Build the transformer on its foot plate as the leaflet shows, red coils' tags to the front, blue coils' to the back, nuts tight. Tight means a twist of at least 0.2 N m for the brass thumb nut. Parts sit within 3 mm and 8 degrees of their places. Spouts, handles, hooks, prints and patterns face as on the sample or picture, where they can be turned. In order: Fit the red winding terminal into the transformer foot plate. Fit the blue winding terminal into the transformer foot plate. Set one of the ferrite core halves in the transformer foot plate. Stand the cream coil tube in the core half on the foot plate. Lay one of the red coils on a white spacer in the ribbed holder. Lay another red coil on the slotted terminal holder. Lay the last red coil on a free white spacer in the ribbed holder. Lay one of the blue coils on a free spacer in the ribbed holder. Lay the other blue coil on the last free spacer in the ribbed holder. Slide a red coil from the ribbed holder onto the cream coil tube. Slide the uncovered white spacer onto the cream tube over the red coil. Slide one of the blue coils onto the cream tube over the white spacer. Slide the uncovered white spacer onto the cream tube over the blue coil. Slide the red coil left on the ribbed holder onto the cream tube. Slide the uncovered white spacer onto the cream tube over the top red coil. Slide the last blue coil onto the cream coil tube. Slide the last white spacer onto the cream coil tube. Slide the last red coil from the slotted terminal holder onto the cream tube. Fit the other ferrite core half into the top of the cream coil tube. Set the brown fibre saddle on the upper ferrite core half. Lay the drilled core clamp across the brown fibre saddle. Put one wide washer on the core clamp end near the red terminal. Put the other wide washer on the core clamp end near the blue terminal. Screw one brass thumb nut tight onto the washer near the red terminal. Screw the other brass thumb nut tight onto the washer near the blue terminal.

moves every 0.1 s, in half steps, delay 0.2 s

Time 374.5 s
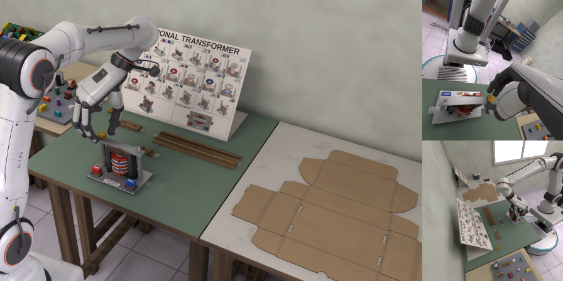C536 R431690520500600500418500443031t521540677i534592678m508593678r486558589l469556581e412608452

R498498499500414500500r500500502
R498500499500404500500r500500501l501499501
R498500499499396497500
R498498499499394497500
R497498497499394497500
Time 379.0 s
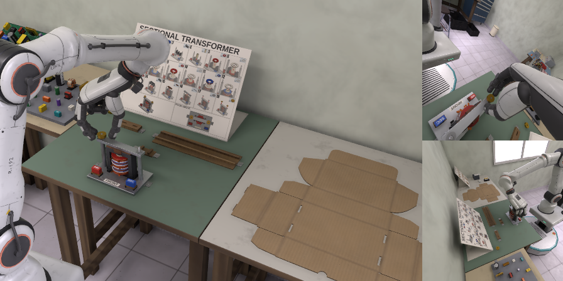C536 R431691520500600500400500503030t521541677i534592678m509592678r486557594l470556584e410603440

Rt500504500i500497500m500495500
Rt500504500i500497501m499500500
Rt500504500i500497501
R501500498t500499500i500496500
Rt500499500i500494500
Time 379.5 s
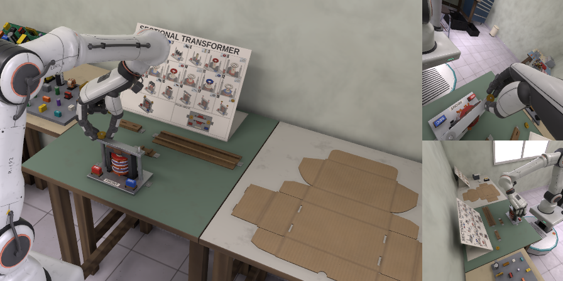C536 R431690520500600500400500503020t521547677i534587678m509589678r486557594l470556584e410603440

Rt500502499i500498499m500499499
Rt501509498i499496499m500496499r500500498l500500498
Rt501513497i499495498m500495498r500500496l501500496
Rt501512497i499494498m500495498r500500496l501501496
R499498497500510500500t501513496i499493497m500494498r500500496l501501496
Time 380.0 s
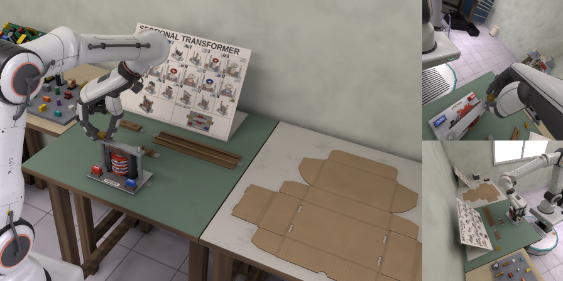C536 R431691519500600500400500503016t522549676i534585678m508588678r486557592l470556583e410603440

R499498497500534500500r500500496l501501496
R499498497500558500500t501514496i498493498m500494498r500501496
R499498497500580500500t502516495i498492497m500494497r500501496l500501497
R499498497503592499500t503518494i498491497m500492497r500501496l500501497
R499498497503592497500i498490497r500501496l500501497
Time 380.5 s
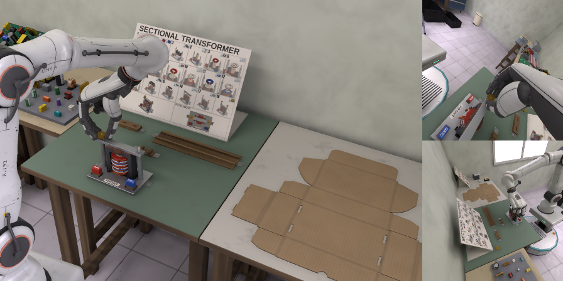C536 R431691519500600498410500543015t520550676i534585678m509587677r486557586l470557577e405600430

R499498497503586499500r500501496l500501497
R498498499503576499500
R498498499503566497500r499502498l500501498
R500498500503562497500
R500498500501558496500
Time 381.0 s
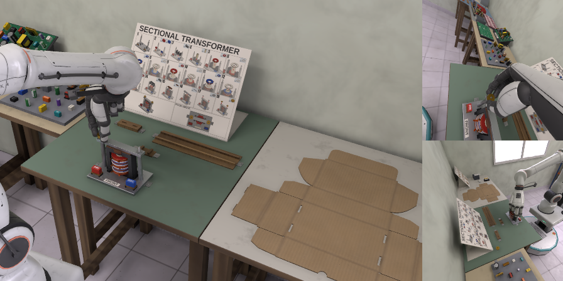C536 R431691519499600499465501594014t520550676i534584678m509586677r486559580l469559573e391599410

R501498498501550496500t503518494i498491497r500502499
R501498498501544496500
R501500498501540498500
R502500501501540498500
R502498501499540497500
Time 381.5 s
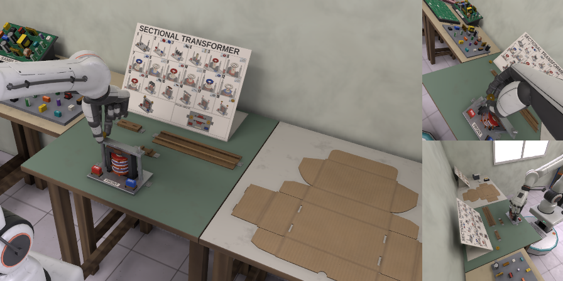C536 R430691519499600500512500599014t521550676i534585678m509586677r486561579l469559572e385601397

R502498501498540499500
R503500499500540500500
R503500499501540498500
R503500499499540497500
R503500499498542499500
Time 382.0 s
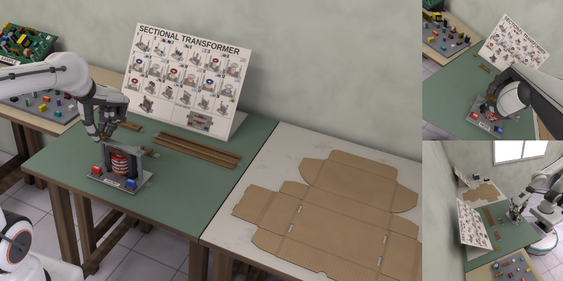C536 R430691519500600501548500587014t522550676i534585678m509586677r486561579l469559572e387602392

R503500499498548499500
R503500499498554499500
R504498500498560499500
R504498500498570499500
R504500500496584499500
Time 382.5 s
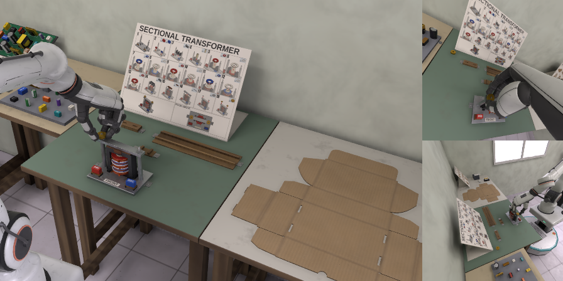C536 R430691519500600501583500555014t522550676i534585678m509586677r486561579l469559572e393601397

R504500500496596500500
R504498500496604500500
R504498500496606500500
R504500500496604500500
R503498497497604501500
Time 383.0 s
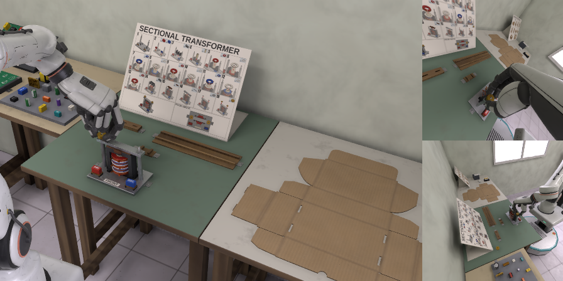C536 R430691520500600502595500469014t521549676i534584678m509585677r486561579l469559572e396599425

R503498497497606501500
R503498497497606503500
R503498497497604503500
R504498495499604504500
R504498495500606504500t504520494i498493498m500494497
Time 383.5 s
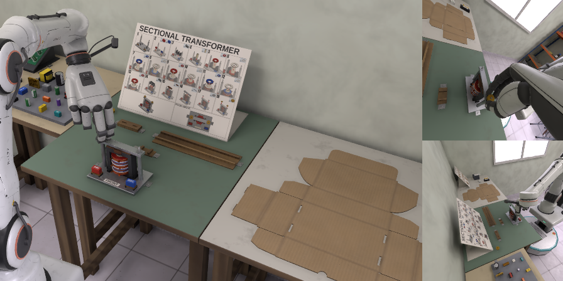C536 R431691520502600500526500404014t520549676i534583678m509585677r486561579l469559572e401606451

R502498494500604504500
R502498494500602504500
R501498496501594503500
R500496496501580503500
R500496496500564504500
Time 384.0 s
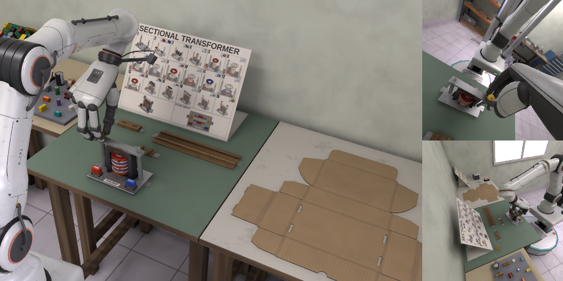C536 R431691520502600499436501423014t520550676i533584678m509586677r486561579l469559572e410609455

R500496496502536505500
hold
Rt506519494i499492497m500492497
hold
Rt504513496i499494498m500494498
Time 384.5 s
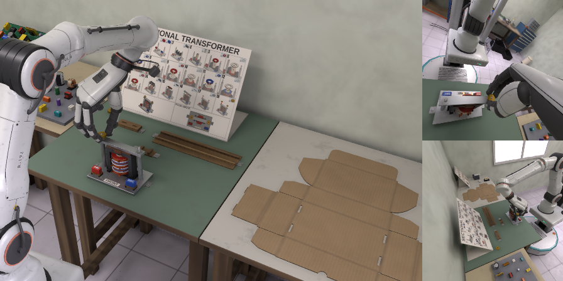C536 R431691520500600500416500445015t520549676i534584678m509587677r486561579l469559572e412607451

Rt501504499i499499500m500498499
Rt500499500i499501500m500501500
Rt500499500i500502500m500502500
Rt500499500i500502500m500502500
R498498499t500498500i500503500m500502500
Rt501493500i500507500m500506500r500499502l500499502
Rt502493500m500506500r500498506l501498505
Rt502495500m500504500r500495507l501497508
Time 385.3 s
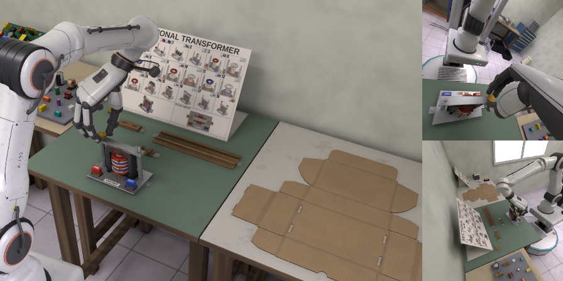C536 R431691520500600500416500445021t519546676i533587678m509590677r486561579l469559572e412607451

Rm500499500r500498508l500499506
R501498498500494500500l500499503
R501498498500470500500r500500506l501500502
R498500499500444500500r500500503l501500502
R497500501500422500500r500500503l501500502
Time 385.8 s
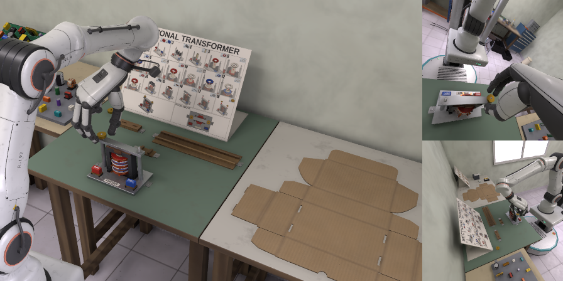C536 R431690520500600500419500441032t521540676i534593678m509593677r486558589l469556580e412608453

R498500499501408498500r500500502l500500502
R496500499501398498500m500500501l500500502
R496498499498394499500l500500502
R499498497498394499500l501499502
R499498497499392497500
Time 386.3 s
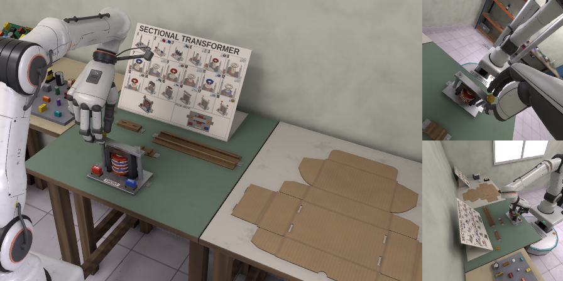C536 R431691520499600501488501401032t521540676i534593678m509593678r486557594l469556583e404607454

R499498497499392497500
R504496501501392498500i501495499
R509496505503392497500i501492498
R512496513505388498500i503490498
R514496520507384498500i505489498
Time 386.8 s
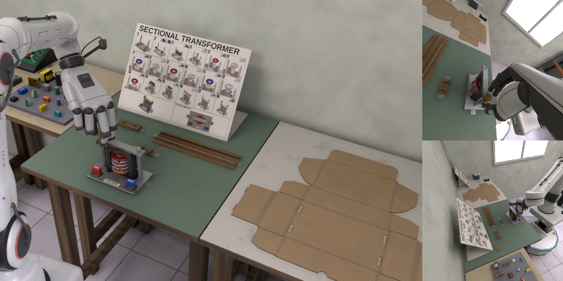C536 R429691517498600498577500436035t521540676i529599679m509593678r486557594l470555585e396600434

R514496529510380497500i508489498
R511498539511380498500i510489499
R497510492495532502500t500498500i506500500m501502500 B500500500
Ri501504501
Rt500499500i500506501m500504500
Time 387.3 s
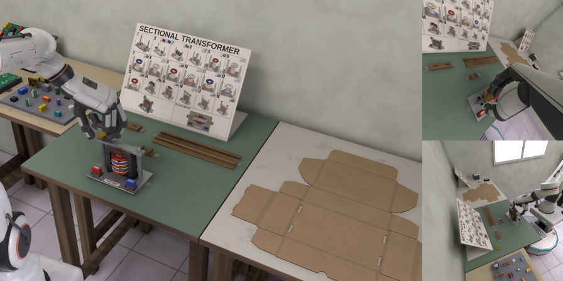C536 R431691519499600497597502522028t521540676i534587677m509591678r486557594l470555585e396599412

Ri496498499m500502500
Ri494496499
R498504484i494493498m500499500
R498502484i495491498
R498496484i494489498
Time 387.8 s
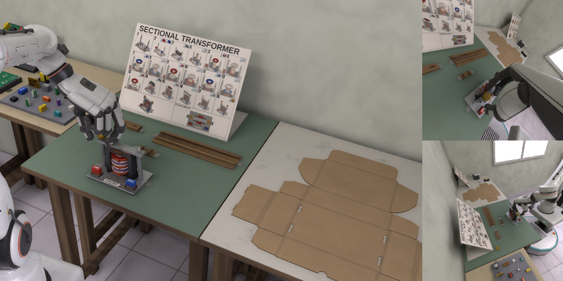C536 R430691517499600497599501488038t521539676i539600679m509595678r486557594l470555585e396599418

R499494487497506501500t501502500i494492499
R498494493500506500500t501507499i494490498m500497499r500500498l500500498
R499496502t501512497i497492498m500495498r500500496l501500496
R500498511503504499500t500499500i501501500m500500501r499500500l500500501
R501500509503502499500m500502501r500500502l500500502
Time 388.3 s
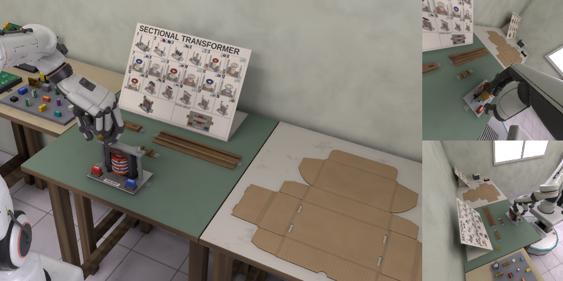C536 R430690515499600497599501487029t522543676i533592678m509593677r486557593l470555584e396599417

R500500504t499492502i501503501
hold
hold
hold
hold
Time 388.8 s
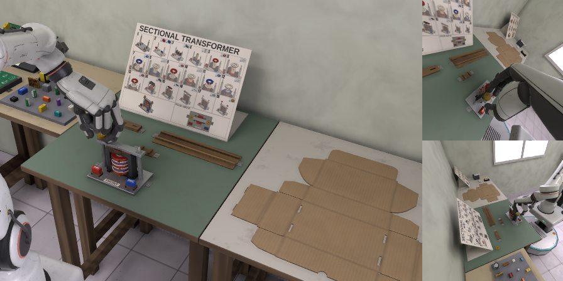C536 R430690517499600498599501486033t521539677i534593678m509594678r486557594l470555585e396599419

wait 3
R500500504503500499500
R501500509
R502500511503500499500
R502498511
hold
hold
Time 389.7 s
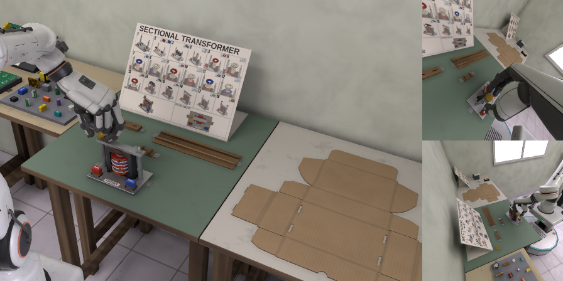C536 R430690520500600500599500486033t521539677i534593678m509594678r486557594l470555585e396599420

hold
R501498498500472500500
R501498498500442500500
R501498496502420501500
R501498496502408501500
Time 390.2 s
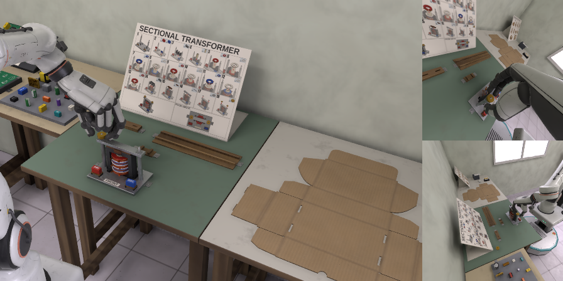C536 R430690520500600499600500501033t521539677i534593678m509594678r486557594l470555585e396599414

R501498496502416501500
R501498496504434501500
R501498496504442501500
R501498496504446501500
R501498498503452499500
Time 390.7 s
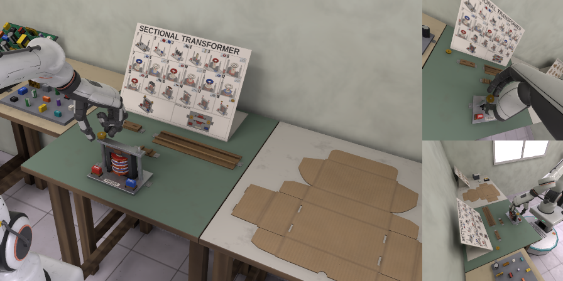C536 R430690520500600499574501568033t521539677i534593678m509594678r486557594l470555585e391601395

R503498499503458499500
R503498499502460501500
R503498499501460503500
R503500499501460503500
R502500501502460501500
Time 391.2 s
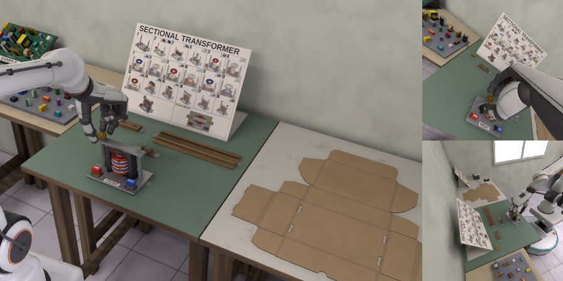C536 R430690519501600499538500592033t521539677i534593678m509594678r486557594l470555585e387602394

R502498501502458501500
R503498499501456503500
R501500498501458503500
R502500501501458503500
R502500501501452503500
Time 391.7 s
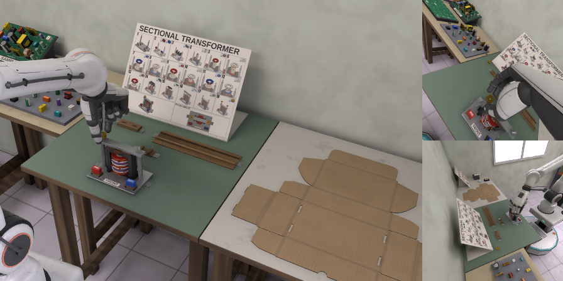C536 R430690519501600500498500600033t521539677i534593678m509594678r486557594l470555585e386601400

R502498501499444502500
R503500499499438502500
R503500499499432502500
R503500499499422502500
R502500501497414503500
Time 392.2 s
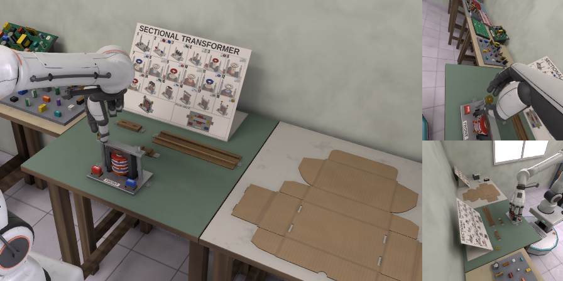C536 R430690520501600501448500586033t521539677i534593678m509594678r486557594l470555585e394599415

R502502501495406502500
R502502501496406500500
R500502500497426501500
R500500500497452503500
R501500498495476502500
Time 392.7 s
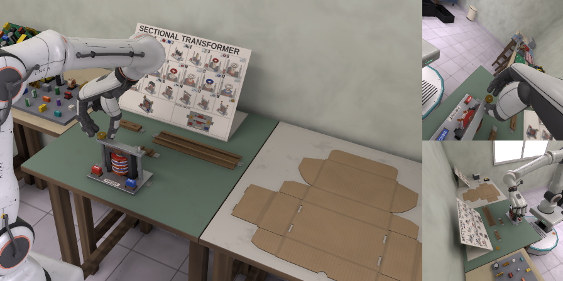C536 R431690520501600502402501519033t521539677i534593678m509594678r486557594l470555585e408602436

hold
hold
hold
hold
hold
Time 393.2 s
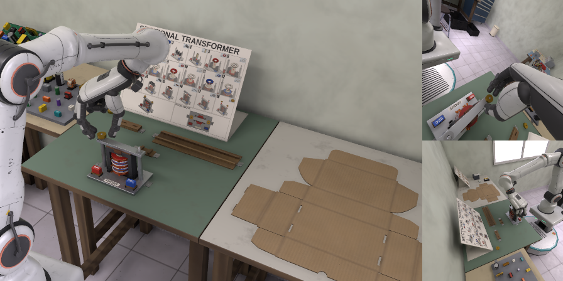C536 R431690520500600500400500503033t521539677i534593678m509594678r486557594l470555585e410603439

R499498497
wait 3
R501502496t500501500i500499500m500499500
R502504494t500504500i500497500m500497500
Rt500506500i500495500m500495500
R501500498i500495500m500495500
Rt500505500i500494500m500495500
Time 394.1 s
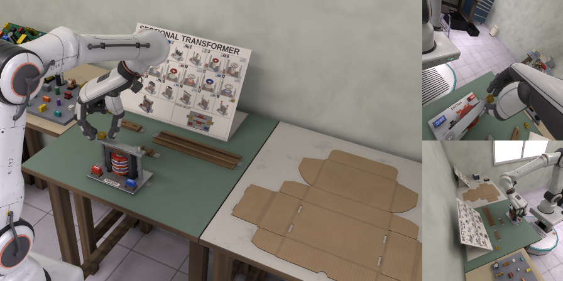C536 R431690519500600500400500503027t521543677i534591678m509591678r486557594l470555585e410603439

Rt500504500i500494500m500495500
Rt500504500i500494500m500499500
Rt500499500i500494500
Rt501511497i499495498m500494498r500500498l500500498
Rt502521493i498491496m500489496r500500496l501500496
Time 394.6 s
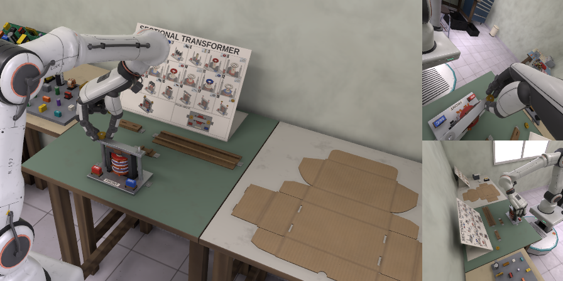C536 R431690520500600500400500503018t521546677i534584679m509587678r486557594l470555585e410603439

Rt502524492i497490495m500488495r500500496l501501496
Ri497489496r500500496l501501496
Rr500500496l501501496
R499498497500504500500r500500496
R499498497500524500500r499501496l500501497
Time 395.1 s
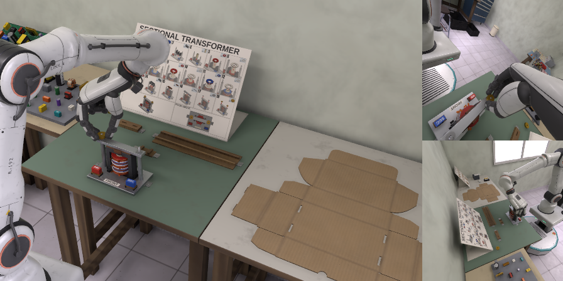C536 R431691520500600500400500503015t522549676i534583678m509586678r486557588l470556579e410603439

R499498497501550498500r499501496l500501497
R499498497501578498500t503524492i498489496m499488495r499501496l500501497
R500498496503594499500t504527491i498487496m499486495r500501496l500501497
R500498496503592499500t504530489i497486495m499485494l500501497
R499498497503588499500t505531488i497485494m499484493r500502498l500501498
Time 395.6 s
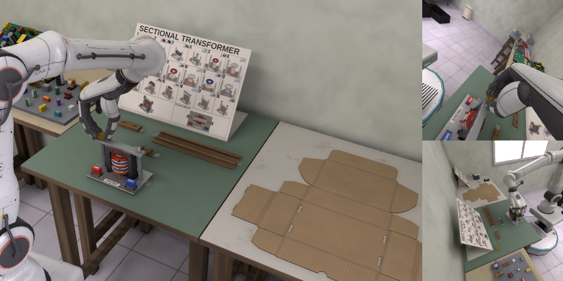C536 R431691519500600499416501555014t520549676i534583678m509586678r486558582l469558574e403599426

R499498497503580499500
R499498497503570497500r499502499
R499498497503564497500
R499498497501558496500
R501498498501550498500
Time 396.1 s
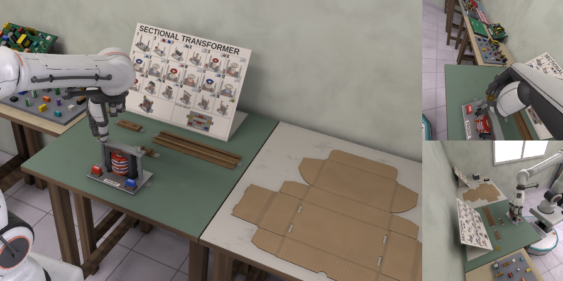C536 R431691519499600500475500597013t520550676i535583678m508585678r486560580l469559572e389599406

R501498498501544498500
R501498498501542498500
R501498498501540498500
R500498500499540497500
R500500500499540497500
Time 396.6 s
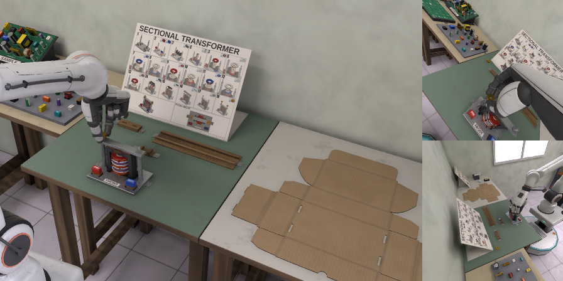C536 R430691519499600500518500598013t521550676i535583678m508585678r485560580l469559572e385602396

R501500498501540498500
R501498498501540498500
R501498498498540499500
R501500498498542499500
R503500499498548499500
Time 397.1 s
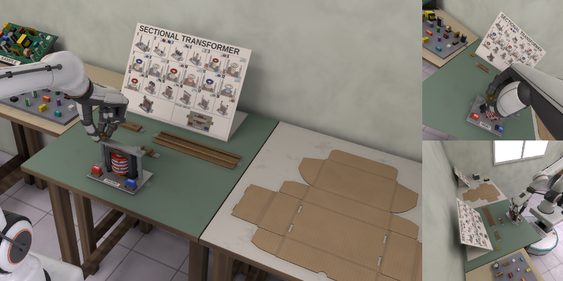C536 R430691519500600501554500584013t521551676i535583678m508585678r485560580l469559572e388602392

R503498499498552499500
R502498501498556499500t505529489i496483494r500501499
R502498501498568499500
R503498499498586499500
R502498501498598499500
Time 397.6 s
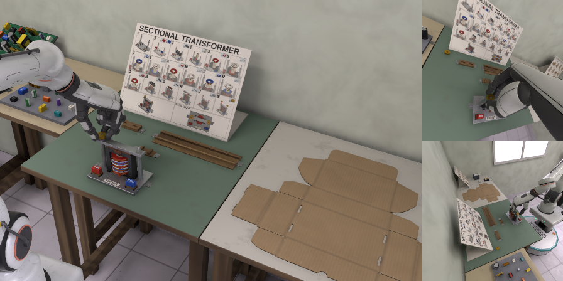C536 R430690519499600501589500545013t522550676i535584678m508584678r486561580l469559572e394600400

R502498501498600499500
R504498501496602500500
R504498500495600502500
R504498500497600501500
R505498498499602502500
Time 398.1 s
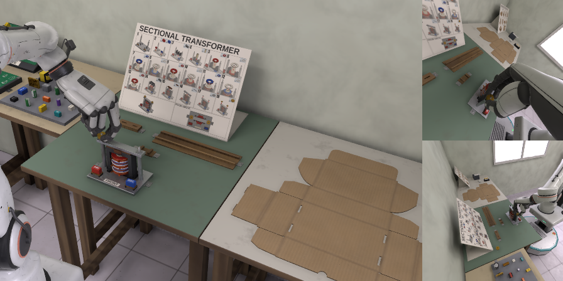C536 R430690520501600501588500453013t522549676i535583678m508583677r486561579l469559572e396600431

R503498497499602504500
R503498497499602504500
R503498497499592504500
R503498497499574504500
R501498496500548504500
